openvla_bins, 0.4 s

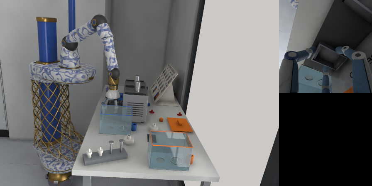R -182 114 1441, -10 94 32, 99 8 6, 60, tips 0 -36 146, 33 21 146, -33 20 146. Base. Camera 1349, 9 -94 -32

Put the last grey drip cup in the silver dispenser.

128 128 128 128 128 128 125 128 116 130 147 136 132 108 136 132 128 128 128
